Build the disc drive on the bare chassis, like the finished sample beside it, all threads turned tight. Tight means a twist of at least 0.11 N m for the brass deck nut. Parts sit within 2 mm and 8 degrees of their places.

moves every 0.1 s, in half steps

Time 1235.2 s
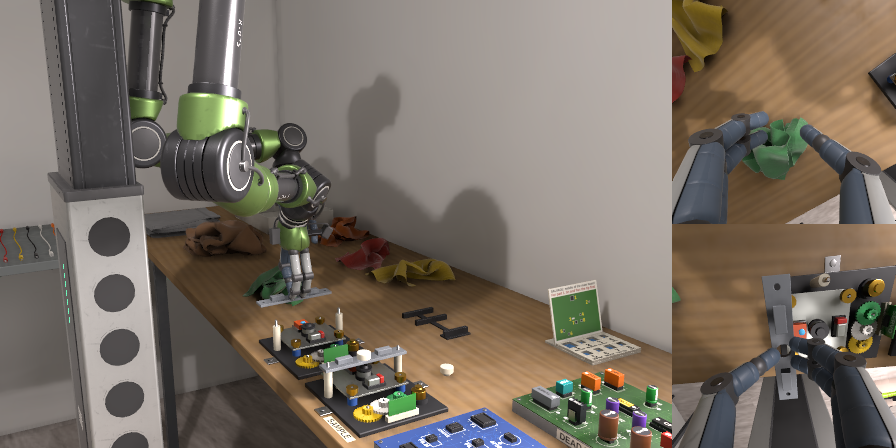C513 R476610569501600499546499411010t500487644i512514646m488514646e453533478 L479599625526596508472516405034t500526645i512475646m488475647e395536593

R549504412
R532514440
R517516467
hold
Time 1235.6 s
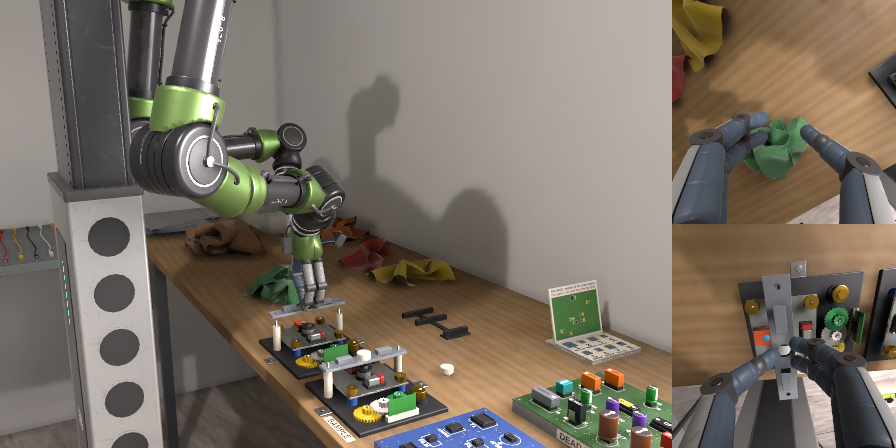C513 R482612559501600499547498412010t500487644i512514646m488514646e444531475 L479599625526596508472516405034t500526645i512475646m488475647e395536593

R502508495
hold
hold
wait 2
R499502503498500501500
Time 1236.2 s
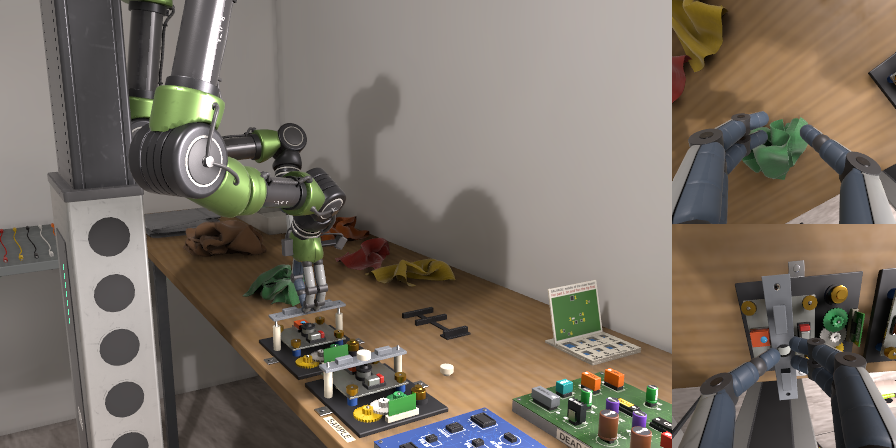C513 R482613559501600498547498412010t500487644i512514646m488514646e444531476 L479599625526596509472516405034t500526645i512475646m488475647e395536593

R499506503496500500500
R499510503
R500512500
R500512500
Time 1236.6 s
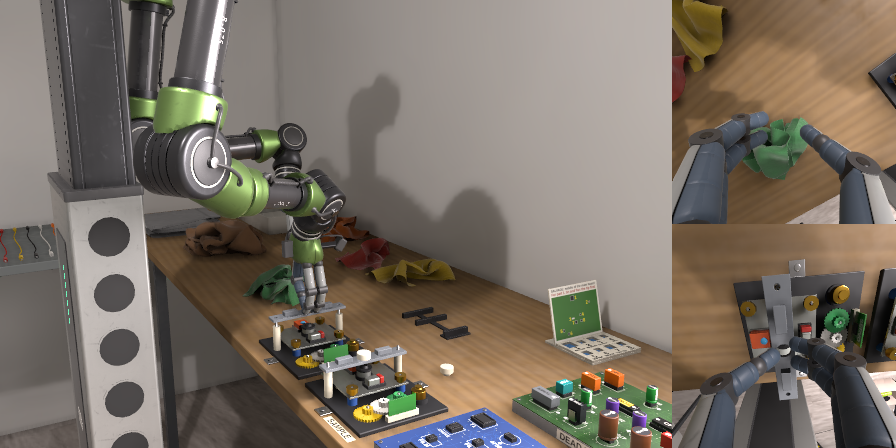C513 R482614559501600497547496412010t500487644i512514646m488514646e445531476 L479599625526596508472516405034t500526645i512475646m488475647e395536593

R499510498
hold
R499504498
hold
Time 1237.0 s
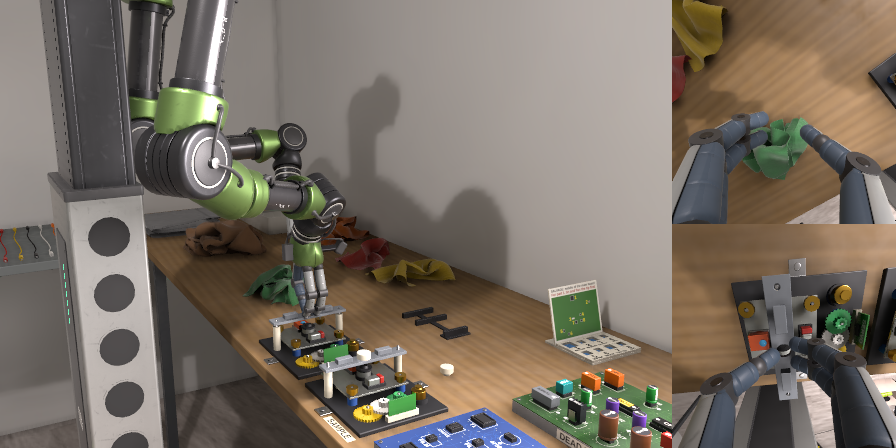C513 R482615559501600496547496412010t500487644i512514646m488514646e445531477 L479599625526596508472516405034t500526645i512475646m488475647e395536593

R500500500
hold
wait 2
R498504501
R497508499
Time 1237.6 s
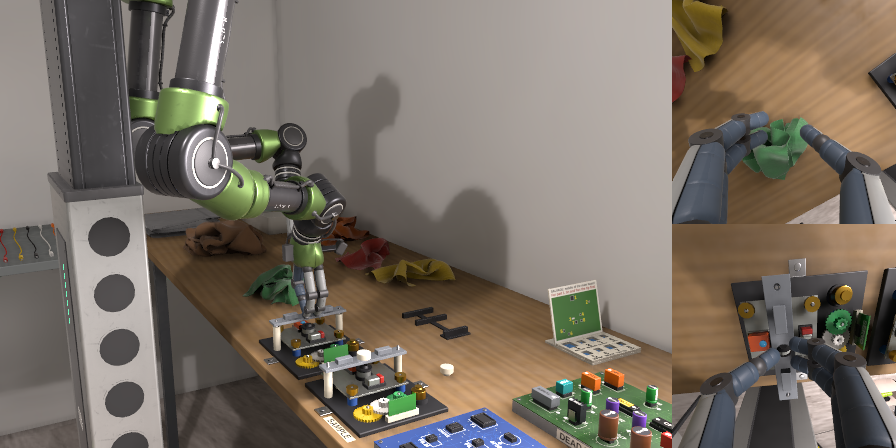C513 R482616559502600496547496412010t500487644i512514646m488514646e445531477 L479599625526596508472516405034t500526645i512475646m488475647e395536593

R497510499
R499510498t500513495
R500508500t500508497i500494498m500493497
Rt500498500i500501499m500501499
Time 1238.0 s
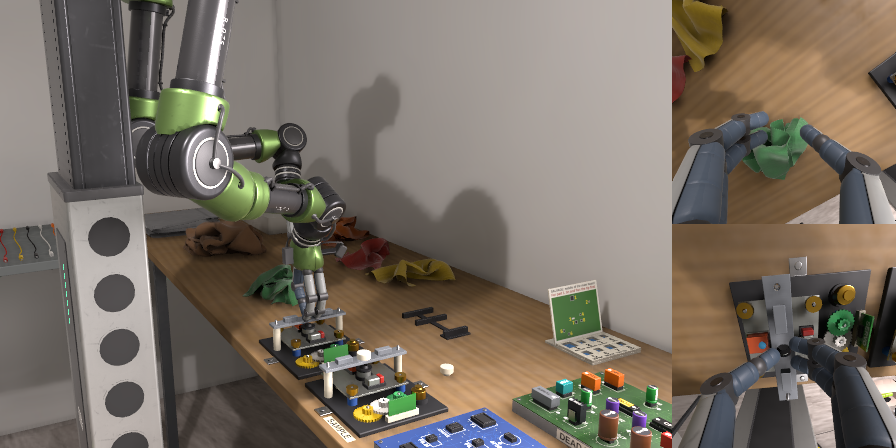C513 R482617559502600497547496412010t500487644i512514646m488514646e445532477 L479599625526596508472516405034t500526645i512475646m488475647e395536593

Rt500492502i500506501m500506501
Rt500490502i500507501m500507501
Rt500489502i500508501m500508501
Rt500492501i500504500
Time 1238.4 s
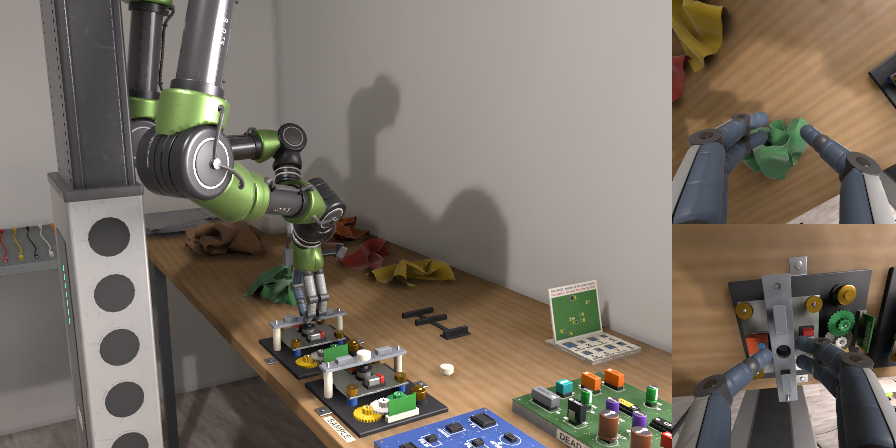C513 R482618559501600496547496412027t500477645i512521646m488521646e446532477 L479599625526596508472516405034t500526645i512475646m488475647e395536593

Rt500498500i500501500m500501500
Rt500501500
Rt500502500
Rt500502500
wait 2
R507480495t500496500i500504500m500504500
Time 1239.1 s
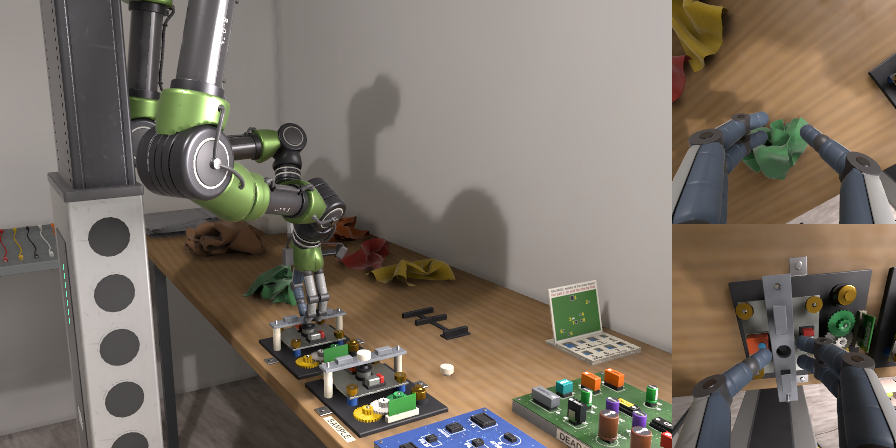C513 R482617559501600496547496412026t500478645i512521646m488521646e446532477 L479599625526596508472516405034t500526645i512475646m488475647e395536593

R517460489t500496500
R536454477500498500500
R558460466
R573470456497496499500
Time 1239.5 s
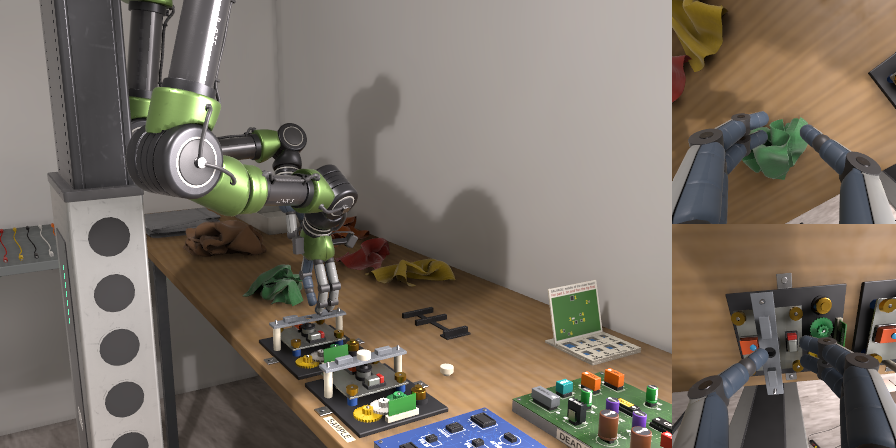C513 R489611555501600497547497412034t500474646i512525646m488525647e442531479 L479599625526596509472516405034t500526645i512475646m488475647e395536593

R582480452497496499500
R590486449497494497500
R597490447
R606494441497494497500
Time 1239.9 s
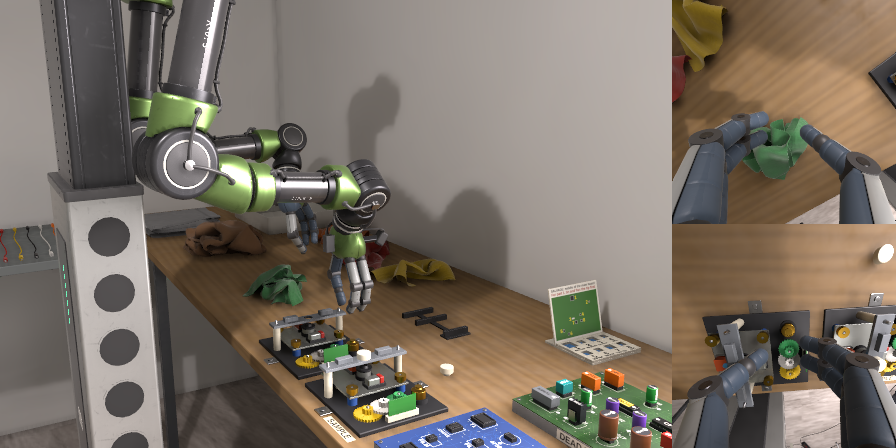C513 R504608547502600496550495413034t500474646i512525646m488525647e439533489 L479599625526596508472516405034t500526645i512475646m488475647e395536593

R616498435497494499500
R625502429497494499500
R630506425497494497500
R631514424495494498500
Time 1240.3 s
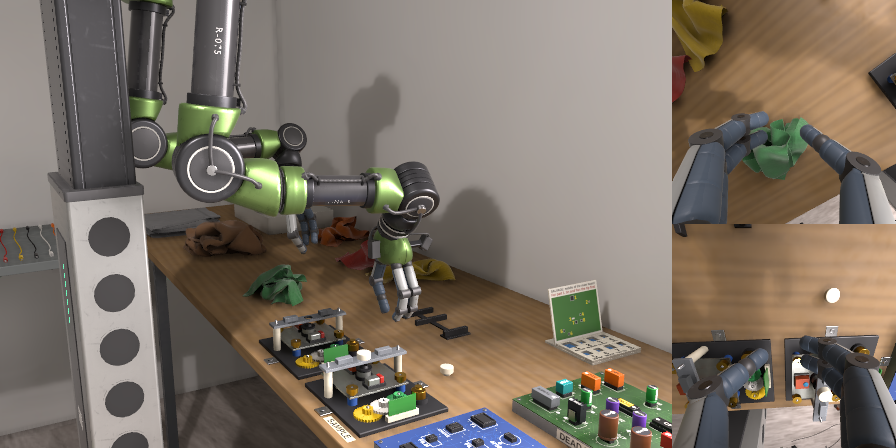C513 R525609536503600496553495415034t500474646i512525646m488525647e448536501 L479599625526596508472516405034t500526645i512475646m488475647e395536593

R628526426495494498500
R611542437497494497500
R586552451
R552552469
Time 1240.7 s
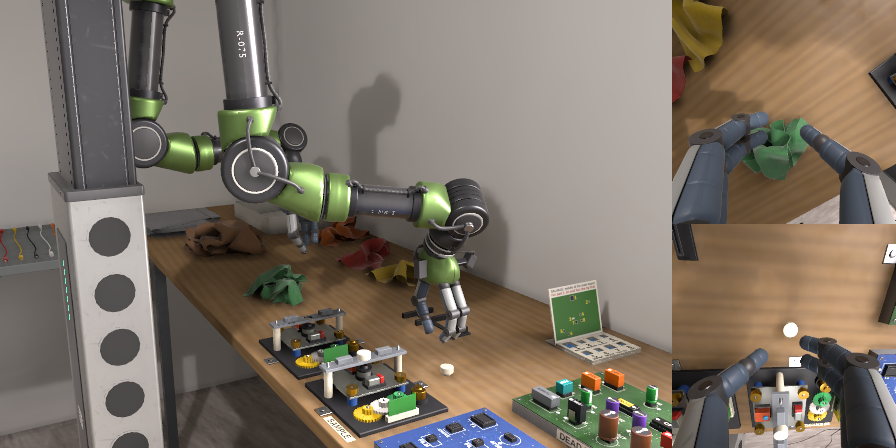C513 R543616527504600494555493417034t500474646i512525646m488525647e465538505 L479599625526596508472516405034t500526645i512475646m488475647e395536593

R524542484497498499500
R506526493
hold
R497504499
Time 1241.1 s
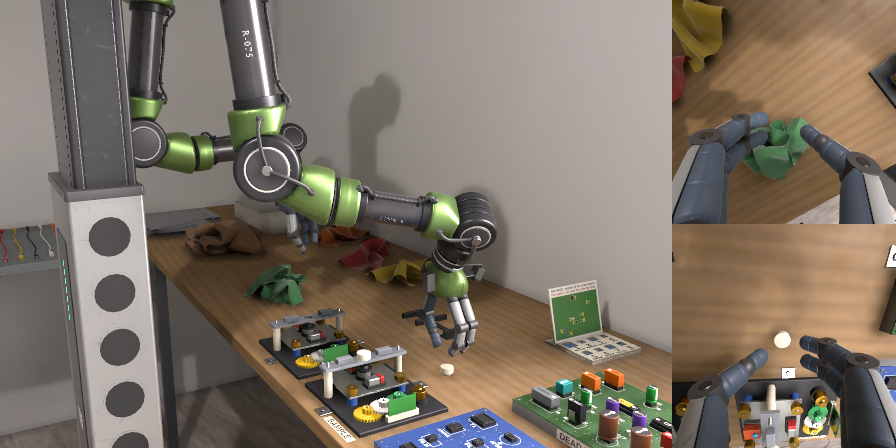C513 R545620525504600494556492417034t500474646i512525646m488525647e470537506 L479599625526596509472516405034t500526645i512475646m488475647e395536593

R498502501
hold
hold
hold
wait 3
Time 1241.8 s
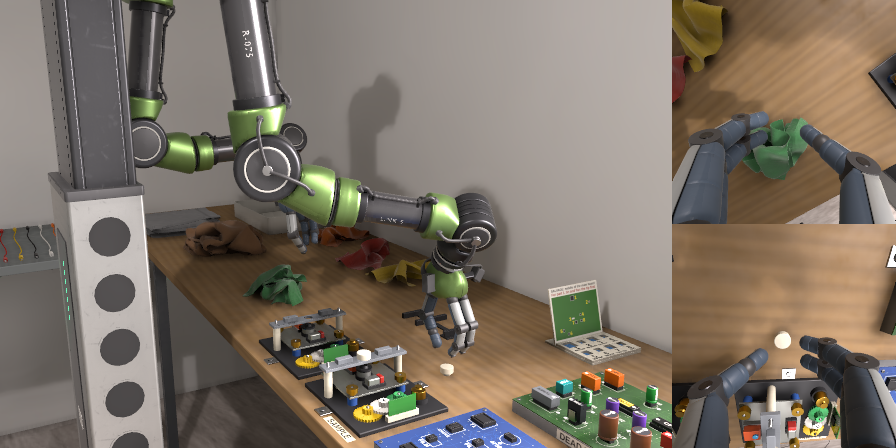C513 R545621525504600493556492417034t500474646i512525646m488525647e470537506 L479599625526596508472516405034t500526645i512475646m488475647e395536593

R496498501
hold
hold
hold
R497516499
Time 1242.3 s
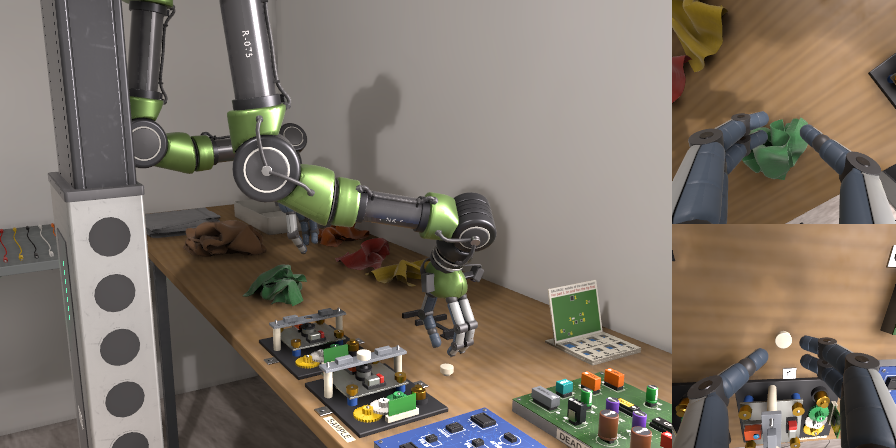C513 R544621526504600493556492417034t500474646i512525646m488525647e470537506 L479599625526596508472516405034t500526645i512475646m488475647e395536593

R495532498
R497544497
R497544499
R500536500
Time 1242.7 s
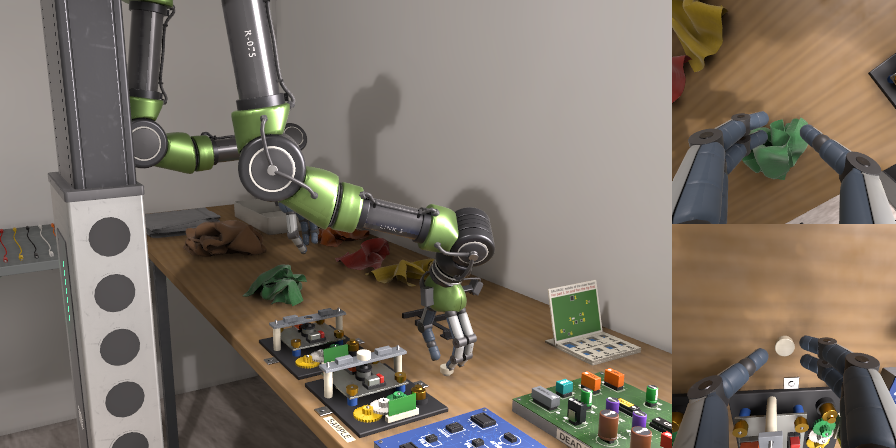C513 R544628525504600493556492417034t500474646i512525646m488525647e472537506 L479599625526596508472516405034t500526645i512475646m488475647e395536593

R498528501t500504500i500496500m500496500
Rt500505500i500495500m500495500
Rt500505500
Rt500505500i500495500m500495500
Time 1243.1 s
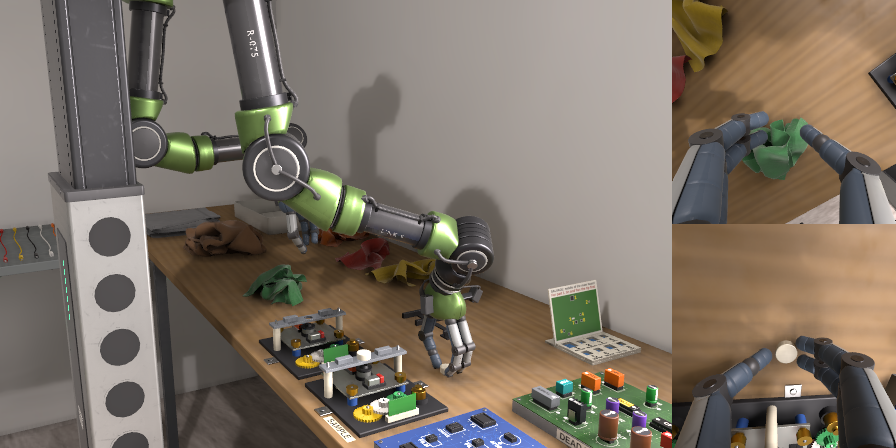C513 R544631526504600493556492417025t500479646i512521646m488521646e474537506 L479599625526596508472516405034t500526645i512475646m488475647e395536593

R497500499t500505500i500495500m500495500
Rt500505500i500495500m500495500
Rt500505500i500495500m500495500
Rt500501500i500500501m500495500
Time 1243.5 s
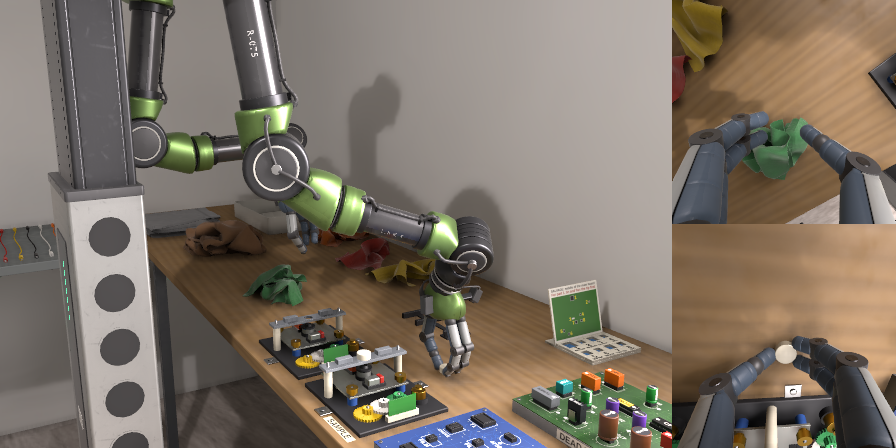C513 R544631526504600493556492417016t500483646i512517647m488516647e474537506 L479599625526596508472516405034t500526645i512475646m488475647e395536593

Rt500502500i500499500m500499500
Rt500508497i500494498m500495498
Rt500514494i500489496m500491496
Ri500490496
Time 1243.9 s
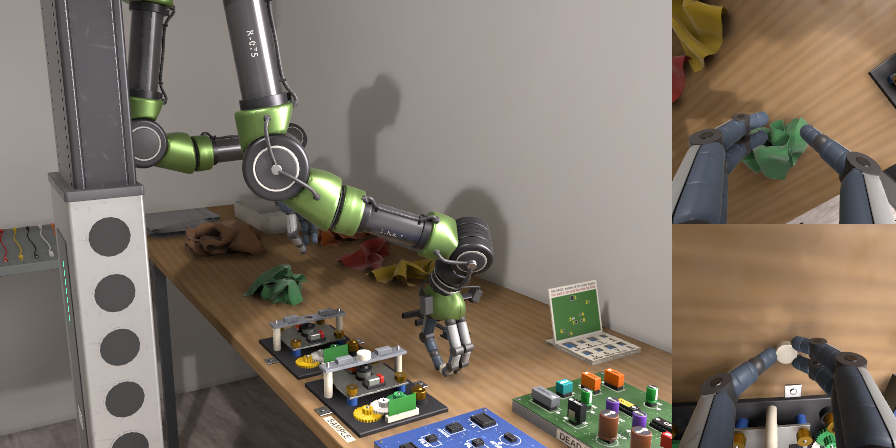C513 R544631525504600493556492417014t500485645i512516647m488515646e473537506 L479599625526596508472516405034t500526645i512475646m488475647e395536593

Ri500489496m500490496
hold
Rt500512495
Ri500488495m500490496
Rt500513495
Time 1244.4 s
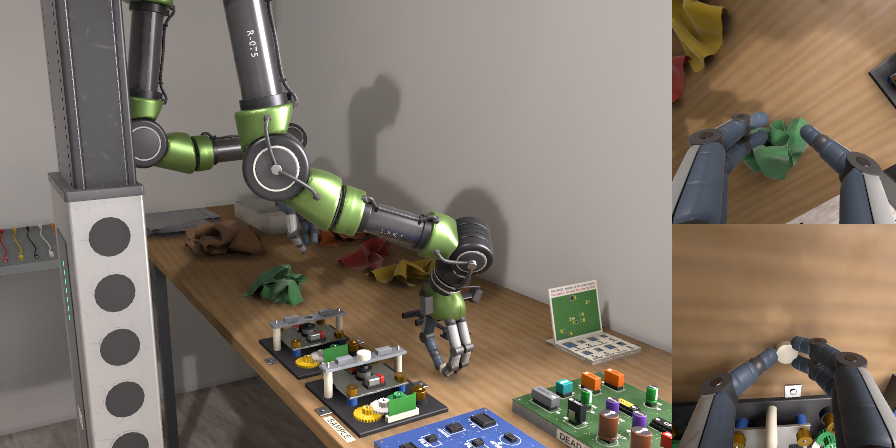C513 R544631525504600493556492417013t500485645i512516647m488515646e473537506 L479599625526596508472516405034t500526645i512475646m488475647e395536593

Rm500489496
hold
R498488501t500514494i500487495
R498468501
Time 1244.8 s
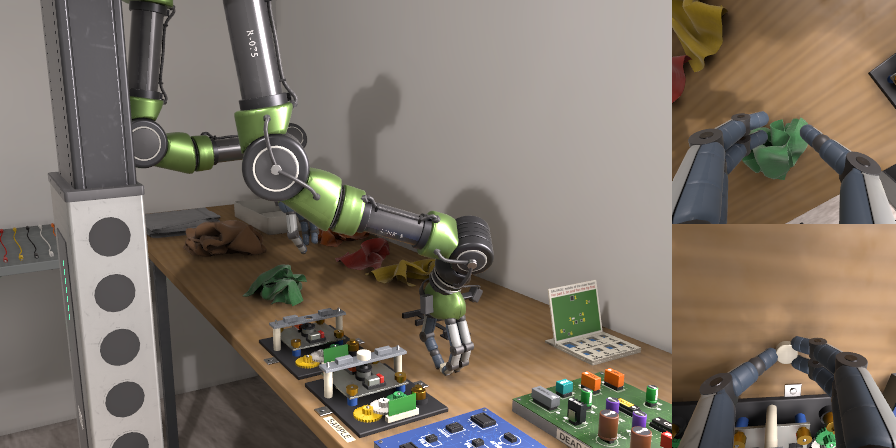C513 R544630526504600493556492417013t500485645i512516646m488515646e473537506 L479599625526596508472516405034t500526645i512475646m488475647e395536593

R494442502m500488496
R489420504t500515494i500486495
R466412518499500503500
R433418537t500516493m500487495
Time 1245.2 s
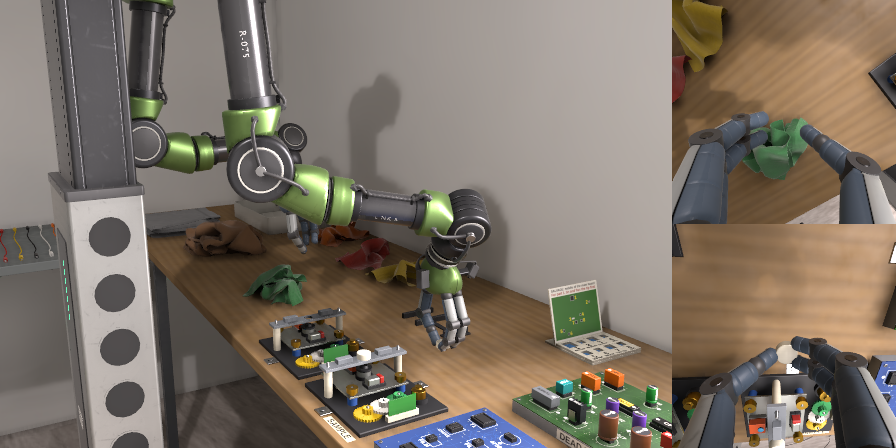C513 R541618527504600493556492417013t500485645i512516646m488515646e468538506 L479599625526596509472516405034t500526645i512475646m488475647e395536593

R400436557498500505500
R373454572496500506500
R361472579495500509500
R357484580495500509500
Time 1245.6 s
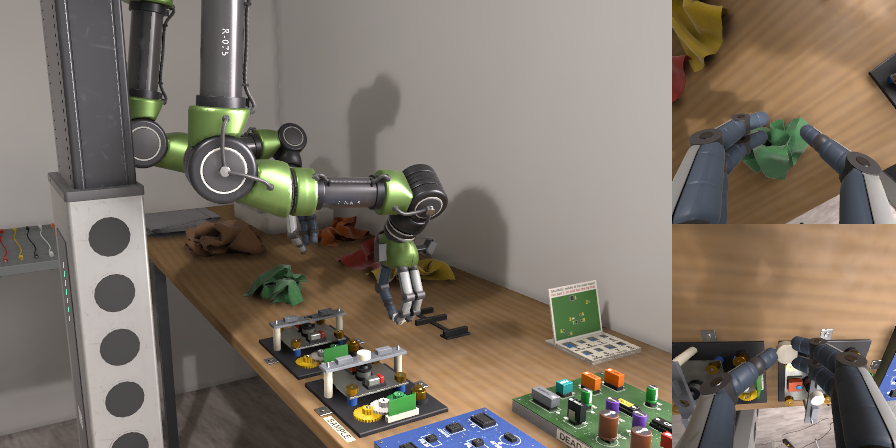C513 R521610539501600490556491418013t500485645i512516646m488515646e453537502 L479599625526596508472516405034t500526645i512475646m488475647e395536593

R362492576497500508500
R369498571498500507500
R378502567498502507500
R384502565498502507500
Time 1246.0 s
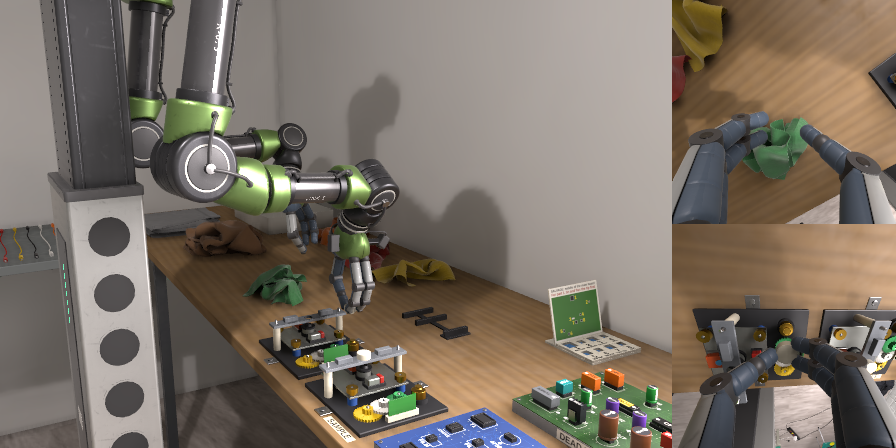C513 R500610550497599487556491418013t500485645i512516646m488515646e445535492 L479599625526596508472516405034t500526645i512475646m488475647e395536593

R391504560498500507500
R396508558498500507500
R415514546
R443522531
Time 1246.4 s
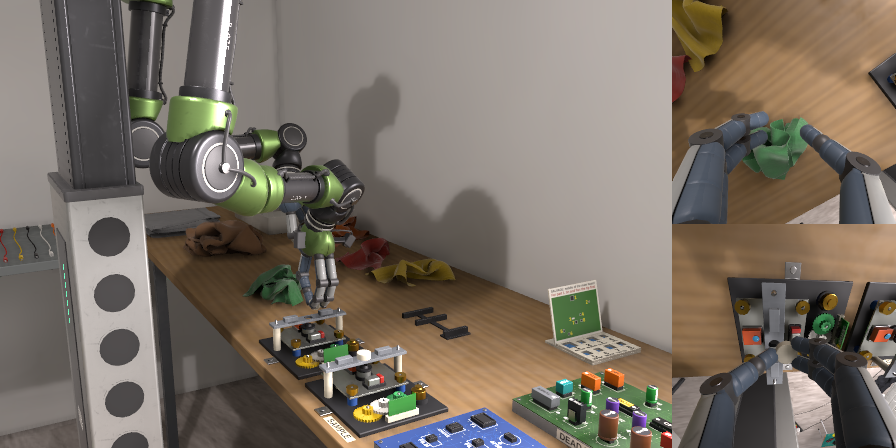C513 R484611559495599486556491418013t500485645i512516646m488515646e448534484 L479599625526596508472516405034t500526645i512475646m488475647e395536593

R472524515
R490518506
R496510501501500502500
hold
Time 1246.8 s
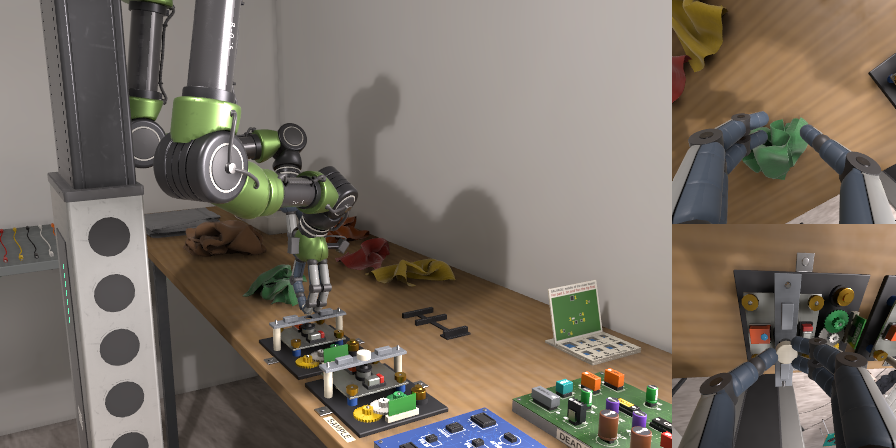C513 R482614560494599486556492418013t500485645i512516646m488515646e450534484 L479599625526596508472516405034t500526645i512475646m488475647e395536593

hold
Rt500515494i500485494
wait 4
R500500500
hold
hold
R499504498
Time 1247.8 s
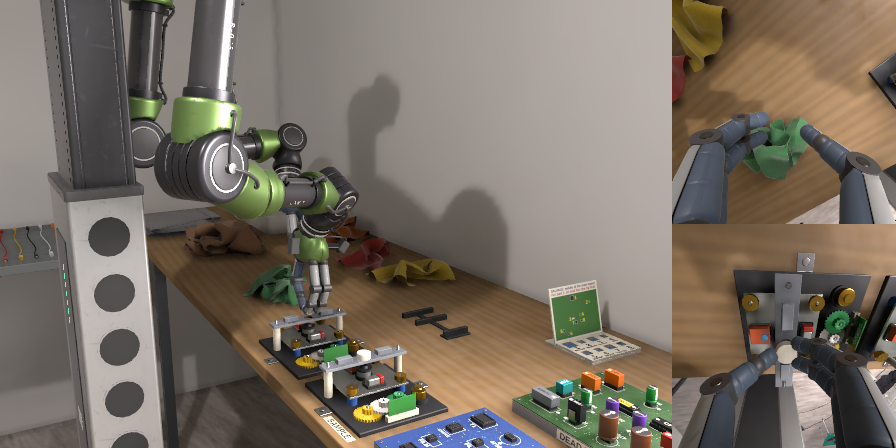C513 R482614560494599486556492418013t500485645i512516646m488515646e450534484 L479599625526596508472516405034t500526645i512475646m488475647e395536593

R499508498
R499508498
R499508498
R499506498
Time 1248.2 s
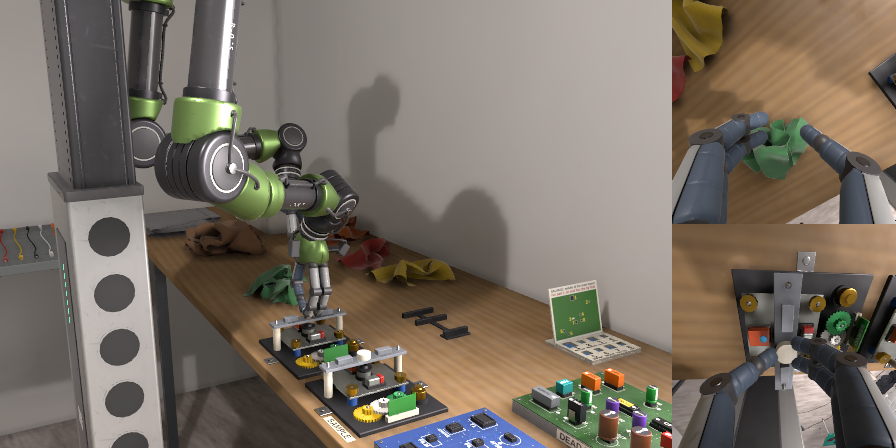C513 R482615560493599486556492418013t500485645i512516646m488515646e450534484 L479599625526596508472516405034t500526645i512475646m488475647e395536593

hold
R502502499
R503502501
R503502501501500497500
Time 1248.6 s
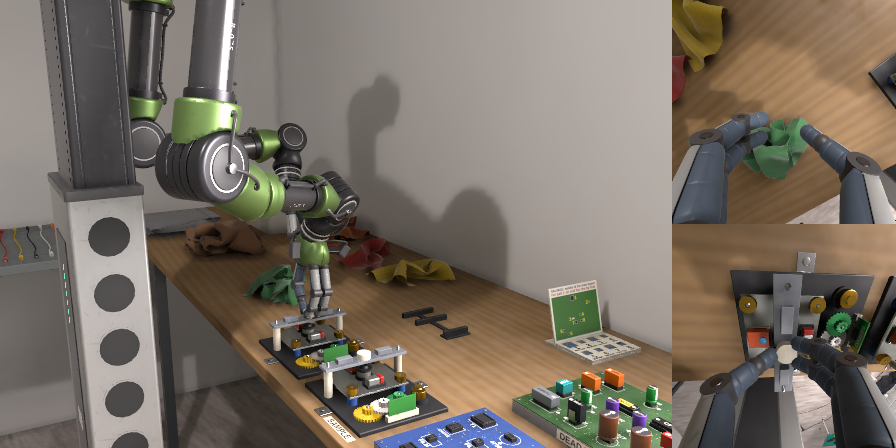C513 R482616560494599486557492418013t500485645i512516646m488515646e450534485 L479599625526596508472516405034t500526645i512475646m488475647e395536593

R500502500502500495500
R497502499506500489500
R497502499509500486500
R495502498510500483500
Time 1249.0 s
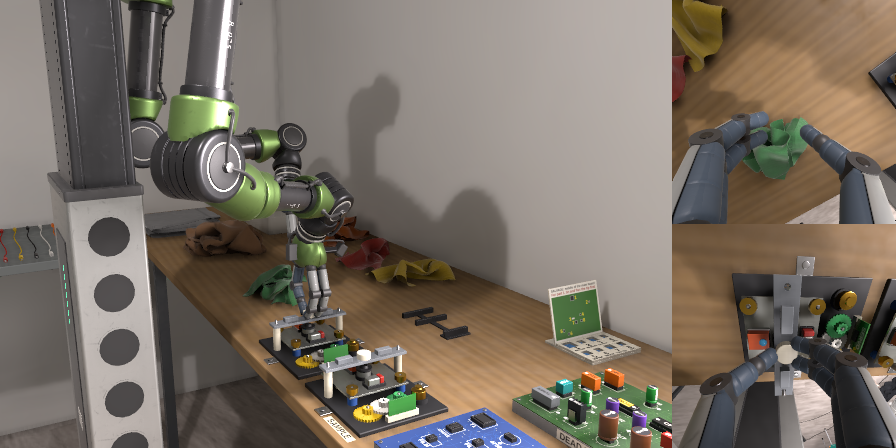C513 R482616560499599489556492418013t500485645i512516646m488514646e449534482 L479599625526596508472516405034t500526645i512475646m488475647e395536593

R495502498511500485500
R497502497
R499500498504500494500
hold
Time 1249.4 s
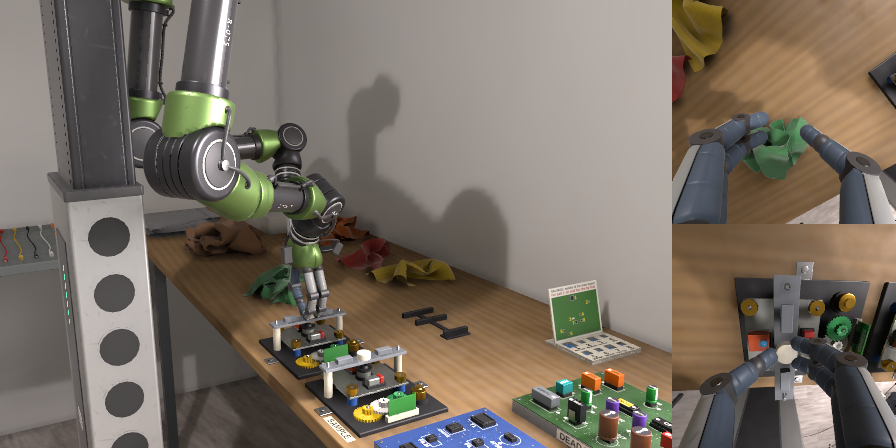C513 R482617560505600493556492417013t500485645i512516646m488514646e448532478 L479599625526596509472516405034t500526645i512475646m488475647e395536593

hold
hold
R500502500
Rt500511496i500488496m500490496
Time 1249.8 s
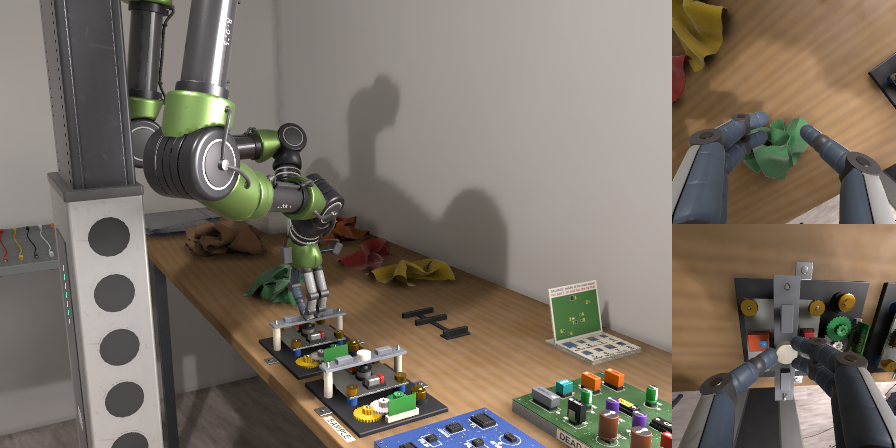C513 R482617560505600494555492417013t500485645i512516646m488514646e448532478 L479599625526596508472516405034t500526645i512475646m488475647e395536593

Rt500504499i500496499m500496499
R500502500t500499500i500501500m500501500
Rt500498500i500502500m500502500
Rt500498499i500504500m500504500
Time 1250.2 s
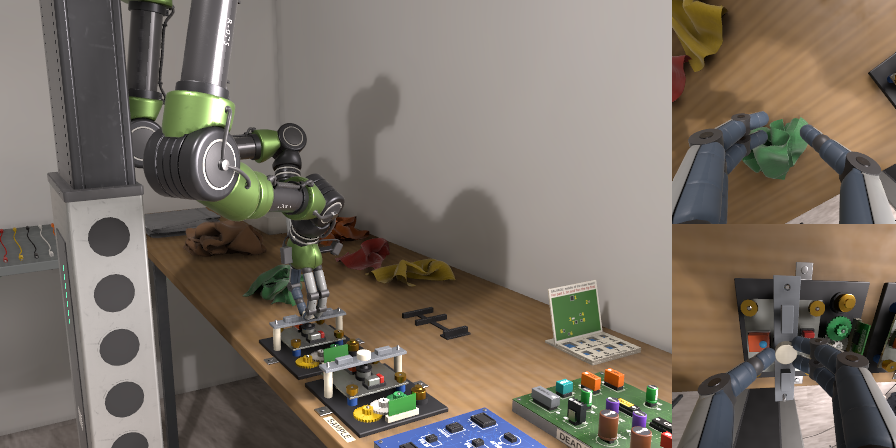C513 R482617560505600494555492417017t500482645i512517646m488516646e448532478 L479599625526596508472516405034t500526645i512475646m488475647e395536593

Rt500498499i500504500
Rt500498500m500503500
Rt500498500i500501500
hold
Rt500498500m500501500
hold
Rt500499501
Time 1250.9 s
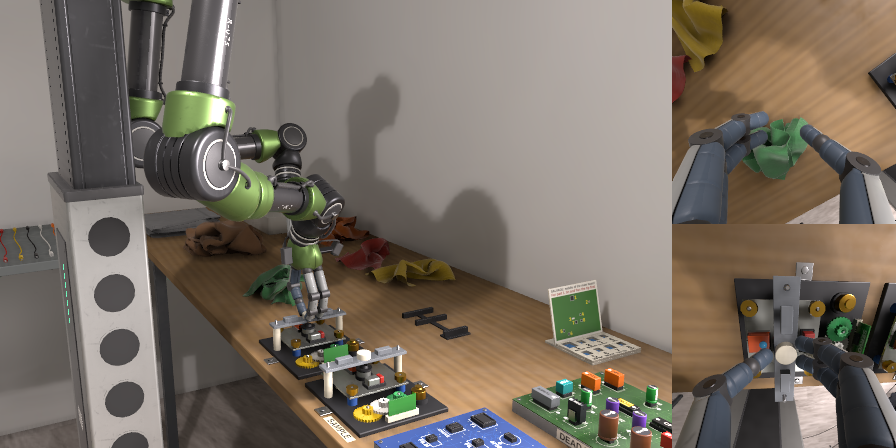C513 R482617560505600494555492417024t500478646i512520646m488520646e448532478 L479599625526596508472516405034t500526645i512475646m488475647e395536593

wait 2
R499476498t500491500i500509500m500509500
R502450495t500483500i500517500m500518500
R516422481499500503500t500484500i500516500
R531412464496500506500
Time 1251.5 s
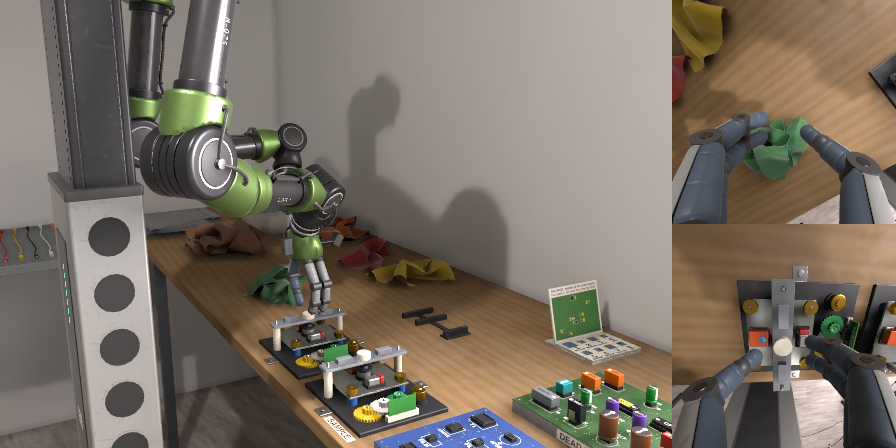C513 R483611559505600494556492417051t500465646i512533647m488534647e446532477 L479599625526596508472516405034t500526645i512475646m488475647e395536593

R547424449495500509500
R554446442493500509500
R560470435493500509500
R566486433491500510500
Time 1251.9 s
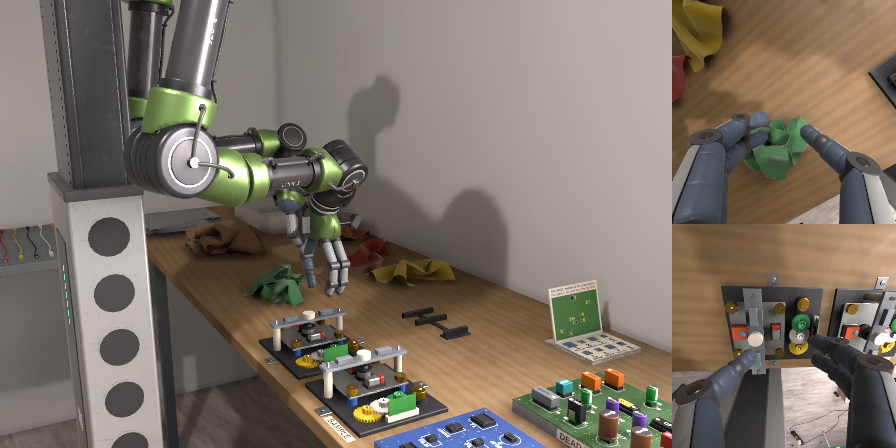C513 R491600550500600491556492417059t500461646i512537647m488538646e439532482 L479599625526596508472516405034t500526645i512475646m488475647e395536593

R571494429492500512500
R572498426492500512500
R567500430491500510500
R556500441493500509500
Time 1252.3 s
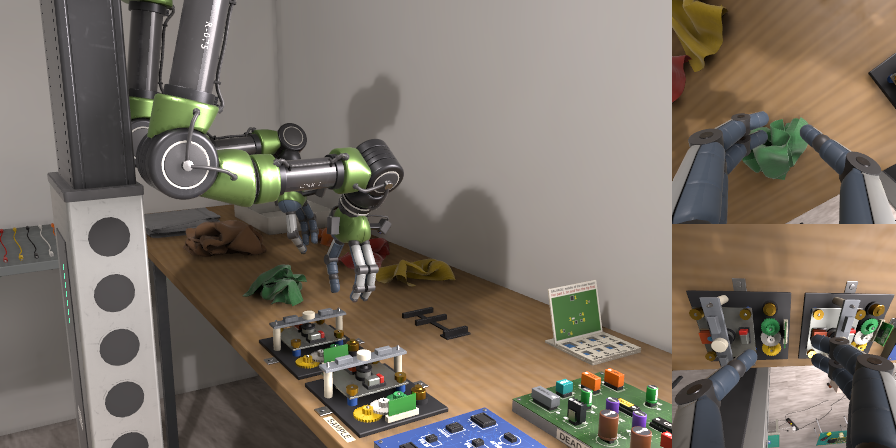C513 R503599539493599487556493418059t500461646i512537646m488538646e439534493 L479599625526596508472516405034t500526645i512475646m488475647e395536593

R538500459
hold
hold
hold
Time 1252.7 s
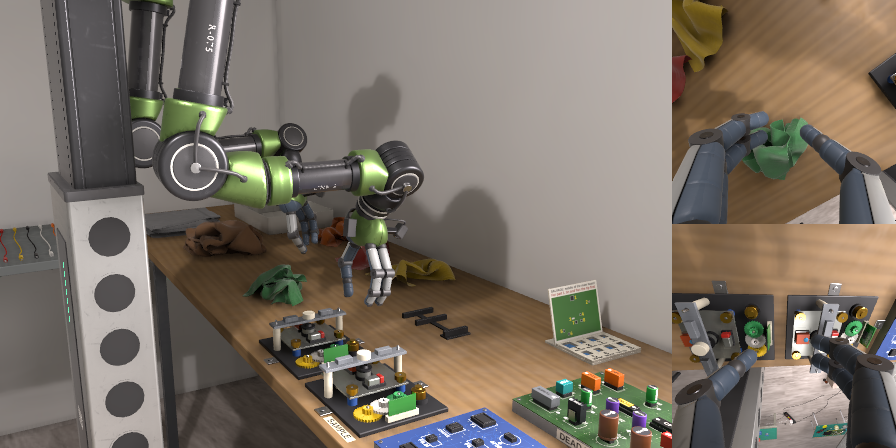C513 R507600534490598485556493418059t500461646i512537646m488538646e442535497 L479599625526596508472516405034t500526645i512475646m488475647e395536593

hold
hold
hold
hold
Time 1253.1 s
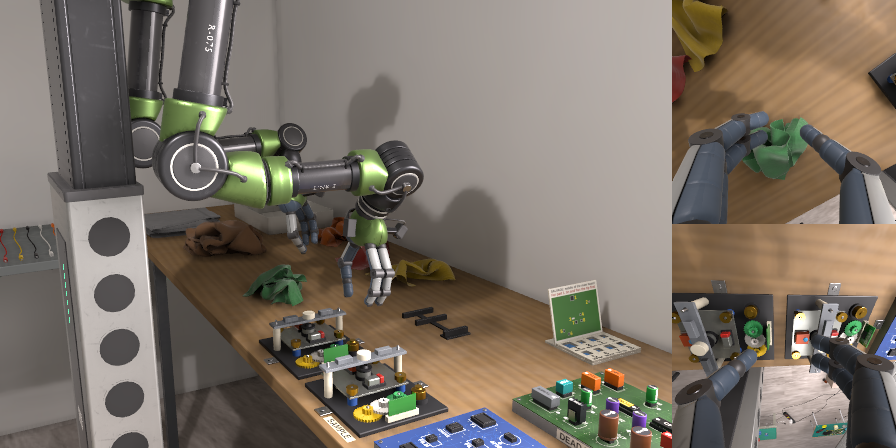C513 R507600534491598485556493418059t500461646i512537646m488538646e442535497 L479599625526596508472516405034t500526645i512475646m488475647e395536593

hold
hold
hold
hold
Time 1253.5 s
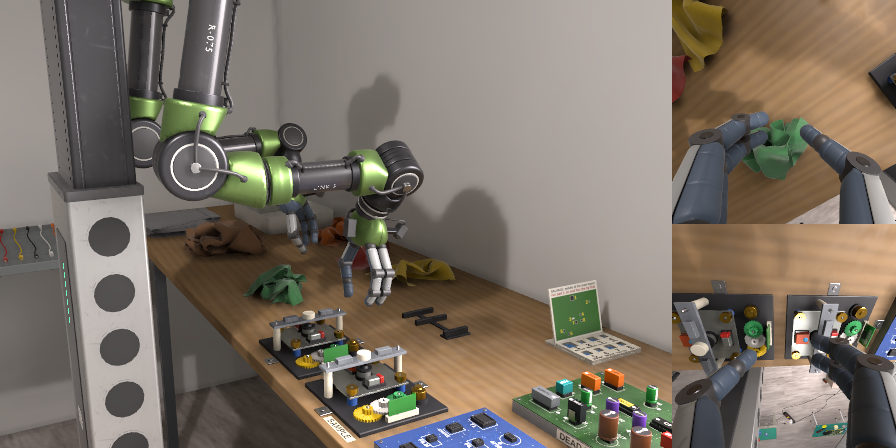C513 R507600534491598485556493418059t500461646i512537646m488538646e442535497 L479599625526596508472516405034t500526645i512475646m488475647e395536593

done
